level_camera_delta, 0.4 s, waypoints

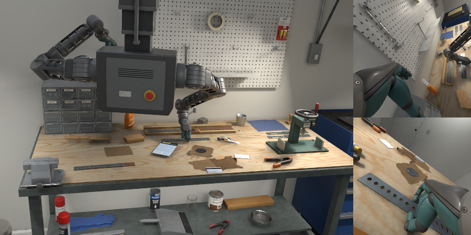R 114 878 1965, 0 100 1, 20 1 -98, 18, tips 17 23 107, 17 68 108, 6 44 67, -10 41 59. L -352 396 1977, 0 100 0, -52 0 -85, 96, tips 15 12 123, 21 -106 124, 4 -106 125, -13 -107 122. Base. Camera 877, 2 35 94, 100 -6 0

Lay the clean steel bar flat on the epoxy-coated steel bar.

R501470500500500500485t501512495i501488495m500500497r500501498 L500500500 B500500500
